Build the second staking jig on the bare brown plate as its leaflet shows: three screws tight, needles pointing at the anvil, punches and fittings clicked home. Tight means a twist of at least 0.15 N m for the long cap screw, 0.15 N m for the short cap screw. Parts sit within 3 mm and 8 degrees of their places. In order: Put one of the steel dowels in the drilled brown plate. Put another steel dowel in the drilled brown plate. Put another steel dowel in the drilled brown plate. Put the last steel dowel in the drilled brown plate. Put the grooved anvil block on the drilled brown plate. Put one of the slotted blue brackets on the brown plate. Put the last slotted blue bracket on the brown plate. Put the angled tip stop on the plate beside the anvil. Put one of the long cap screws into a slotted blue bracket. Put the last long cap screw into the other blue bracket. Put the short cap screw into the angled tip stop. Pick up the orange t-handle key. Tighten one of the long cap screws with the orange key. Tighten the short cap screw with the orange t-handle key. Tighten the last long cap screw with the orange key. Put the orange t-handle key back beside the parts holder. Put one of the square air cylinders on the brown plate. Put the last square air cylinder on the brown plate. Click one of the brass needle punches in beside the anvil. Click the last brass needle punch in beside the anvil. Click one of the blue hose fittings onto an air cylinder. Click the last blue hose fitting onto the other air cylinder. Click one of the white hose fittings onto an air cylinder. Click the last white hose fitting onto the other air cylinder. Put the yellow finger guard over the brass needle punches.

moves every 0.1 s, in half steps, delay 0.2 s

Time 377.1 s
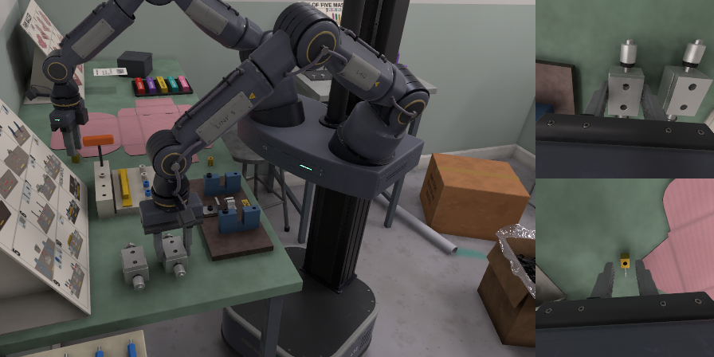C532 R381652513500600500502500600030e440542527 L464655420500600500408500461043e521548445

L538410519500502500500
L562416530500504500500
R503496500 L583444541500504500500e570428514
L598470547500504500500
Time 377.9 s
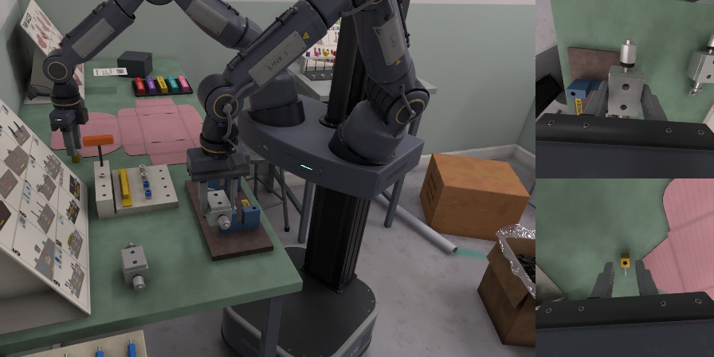C532 R381652513500600500502500600030e440542527 L487632432499600500406499465043e543522452

L523520510
L507508502
hold
hold
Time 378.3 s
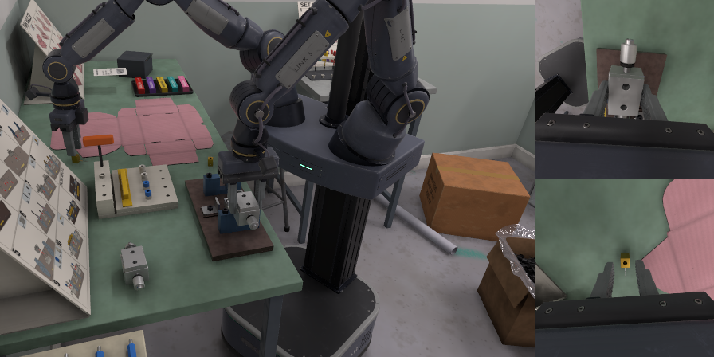C532 R381652513500600500502500600030e440542527 L498637437500600500406500467043e548519453

L503498500
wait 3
L503500498
L503502495500498500500
L503508498
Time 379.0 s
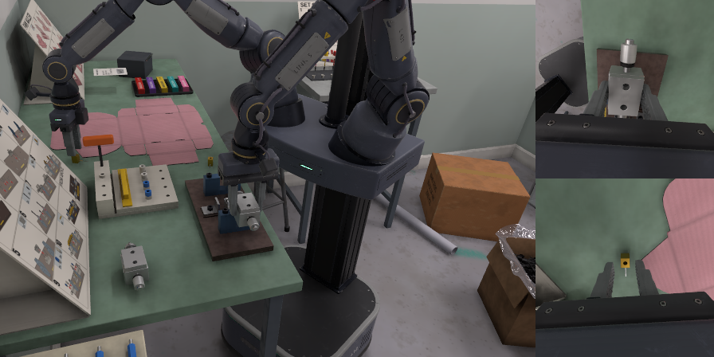C532 R381652513500600500502500600030e440542527 L498637437500600500406500467043e547519453

L503512500
L502514503
L501514504
L501516504
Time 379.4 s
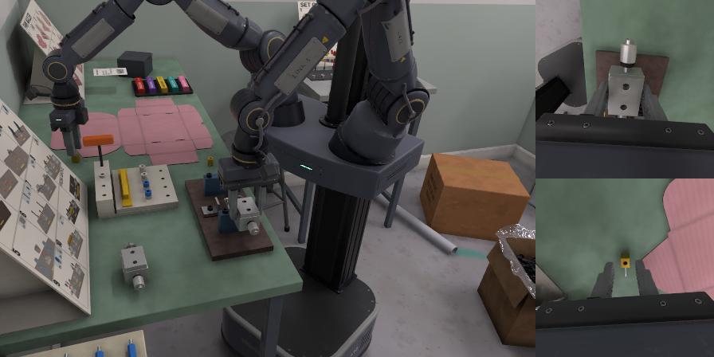C532 R381652513500600500502500600030e440542527 L499640437500600500406500466043e546520452

L501520502
L503532500
L503540500
L503530500
